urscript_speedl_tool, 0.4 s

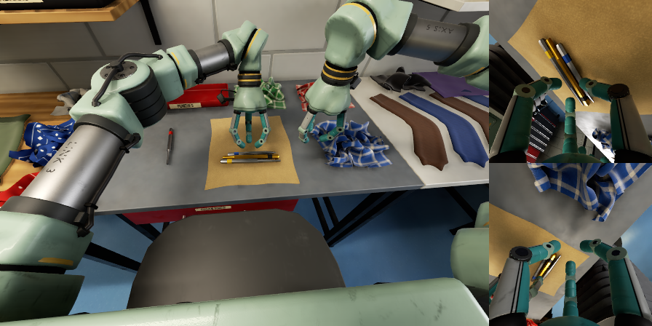R 183 332 361, 0 100 0, 9 0 -100, 36, tips 0 -26 146, 22 13 147, -23 13 147. L 14 378 378, 1 91 -43, -4 43 90, 33, tips 0 24 147, 21 -12 146, -21 -13 147. Base. Head -5 51. Camera 1212, 0 78 62, 100 0 0

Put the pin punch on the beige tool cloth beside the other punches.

speedl(in_tool([0.000, 0.000, 0.000, 0.00, 0.00, 0.00]), a=5) # right
rq_move(190) # right
set_thumb([0.000, 0.000, 0.000]) # right
set_index([0.000, 0.000, 0.000]) # right
set_middle([0.000, 0.000, 0.000]) # right
speedl(in_tool([0.066, -0.003, -0.022, -0.32, -0.10, -0.41]), a=5) # left
rq_move(196) # left
set_thumb([0.000, 0.000, 0.000]) # left
set_index([0.004, -0.001, 0.000]) # left
set_middle([0.000, 0.000, 0.000]) # left
set_base([0.000, 0.000, 0.000])
set_head([0.00, 0.00])
